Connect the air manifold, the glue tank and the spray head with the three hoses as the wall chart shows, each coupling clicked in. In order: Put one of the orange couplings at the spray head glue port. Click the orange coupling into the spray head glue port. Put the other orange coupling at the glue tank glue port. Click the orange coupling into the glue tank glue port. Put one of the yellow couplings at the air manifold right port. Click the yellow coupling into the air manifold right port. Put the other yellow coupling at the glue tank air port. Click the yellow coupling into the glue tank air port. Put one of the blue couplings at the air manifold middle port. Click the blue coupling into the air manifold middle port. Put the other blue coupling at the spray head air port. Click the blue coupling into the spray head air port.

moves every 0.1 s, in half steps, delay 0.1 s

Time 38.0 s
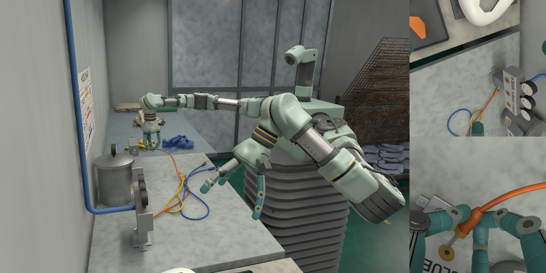C516 R434625595503600501540500408008t500483645i505508642m495507641e497567624 L514588408451587490430454445142t500582647i571459647m429459647e594579392

R488496489
R489498496501500502500
R490498498
R494498500
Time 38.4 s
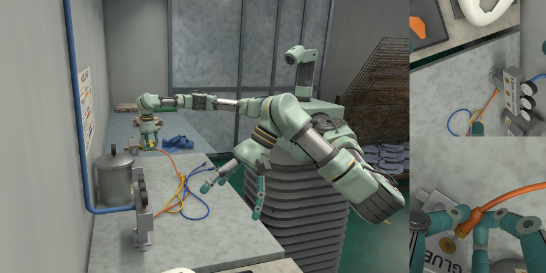C516 R432625593503600502541500409008t500483645i505508642m495507641e495567620 L514588408451587490430454445142t500582647i571459647m429459647e594579392

hold
hold
hold
R503496500496500511500
R503496500492500525500
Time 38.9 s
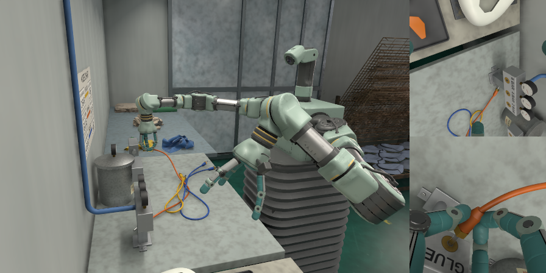C516 R431625593502600502541501409008t500483645i505508642m495507641e495567620 L514588408451587490430454445142t500582647i571459647m429459647e594579392

R503494503489500533500
R503492503489500533500
R498492501493500522500
R495494497498500510500e501500504
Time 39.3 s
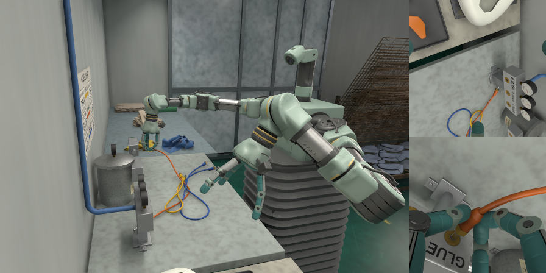C516 R431625593484599496541503409008t500483645i505508642m495507641e501570632 L514588408451587490430454445142t500582647i571459647m429459647e594579392

R489494496
R488492495
R486492496
R488492495
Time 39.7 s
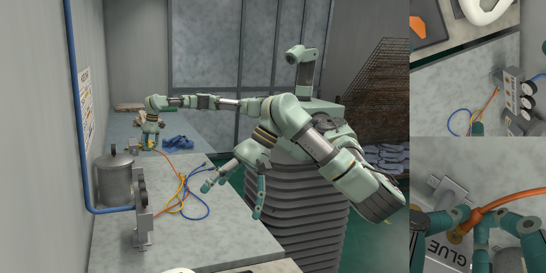C516 R429625592484599496541503409008t500483645i505508643m495507641e500569630 L514588408451587490430454445142t500582647i571459647m429459647e594579392

R492494497
hold
R496492498
hold
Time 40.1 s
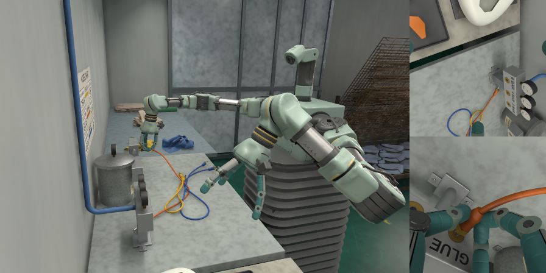C516 R429625592484599497541503409008t500483645i505508643m496507641e500569629 L514588408451587490430454445142t500582647i571459647m429459647e594579392

hold
R502494499493504514500t500526485i475481477m522484480
R508496503488508526500t500509496i490493494m508494495
R516496507484510537500t500499500i500501500m499500500
R523498509483512538500t500498500i501501500m498501500
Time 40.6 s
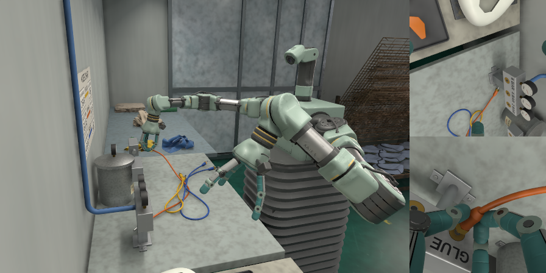C516 R429625592472596492537503407010t500481646i506509644m495508642e504571637 L513588408451587490430454445142t500582647i571459647m429459647e594579392

R533500511483512538500t500497499i502501499m498502499
R536504511483512538500m499501499
R537504513483510538500t500499500i505502501m497502501
R536504511485510534500t500500501i510502503m493502503
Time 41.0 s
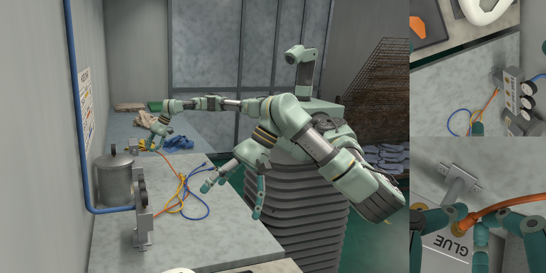C516 R433625594450585486530502404015t500479645i507511642m492509642e515575650 L514588408451587490430454445142t500582647i571459647m429459647e594579392

R528502508488506523500t500499501i514501504m491502504
Rt500499501i516501504m492501503
Ri514500503m494501502
R501500502500500500500t500499501i511500503
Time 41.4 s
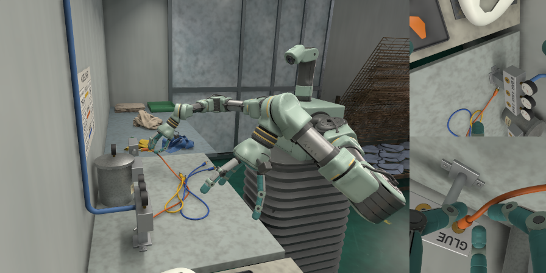C516 R436625595441579483527500404028t500478646i520512646m483511646e521576655 L514588408451587490430454445142t500582647i571459647m429459647e594579392

hold
hold
Rt500503500i501499501m501499501
R501498502t500506500i494498500m503498501
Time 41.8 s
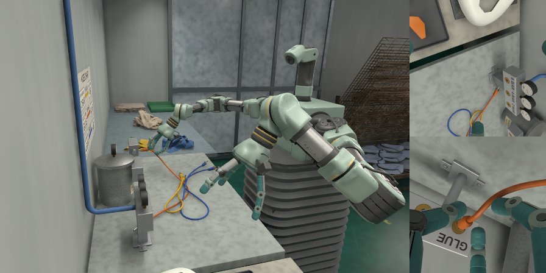C516 R436625595441579484527500404031t500478647i524512648m481511646e521576655 L514588408451587490430454445142t500582647i571459647m429459647e594579392

R498498501i493497499
R497498500t500506500i492497499m504497500
R497496500t500506500i492496499m505497500
R497496500t500506500i493496499m505497500
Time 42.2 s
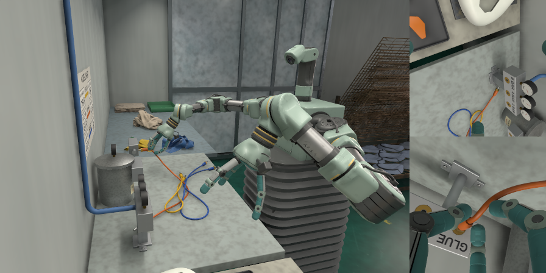C516 R436625595441579484527500404021t500485647i519511648m485509647e520576655 L514588408451587490430454445142t500582647i571459647m429459647e594579392

R497496500t500506500i493495499m505497500
R497496500t500506499i492495498m505497499
R497496500t500506500i496498498m506497500
Rt500506499m506497499
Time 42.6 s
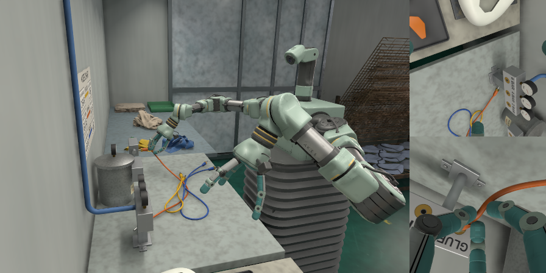C516 R436625595441579484527500404013t500491648i518510649m489507648e520576655 L514588408451587490430454445142t500582647i571459647m429459647e594579392

R496496498t500507499m502499499
R493498498t500509495i486491493m512493493
R489498496t500522486i469481480m528483479
R485498495t500532474i457474462m540476461
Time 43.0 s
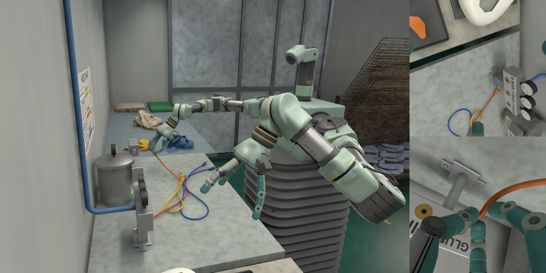C516 R435625595441579484527500404008t500494647i514509647m490507648e520576654 L514588408451587490430454445142t500582647i571459647m429459647e594579392

R481496493t500535471i457474457m543474454
R474494491
R468494490i459477458m542474454
R464494489i462479460
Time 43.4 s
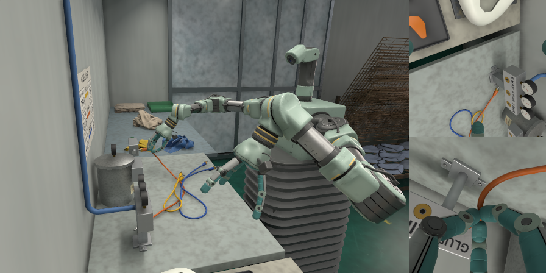C516 R434626594442580484527500404003t500495646i510505646m490508647e518577653 L514588408451586490430454445142t500582647i571459647m429459647e594579392

R461494488
R467498489
R472494492t500533472
R471494491
